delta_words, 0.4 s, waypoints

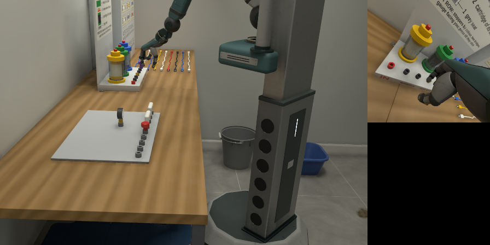R -162 415 1808, -2 100 2, -92 -3 39, 24, tips 15 20 124, 15 74 126, 6 43 74. Base. Camera 518, 1 37 93, 100 -3 0

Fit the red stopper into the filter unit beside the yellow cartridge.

R right 10 down 3 near 153 tipnear 1 ccw 16 tipright 1 open 1t500500500i500500500m500500500
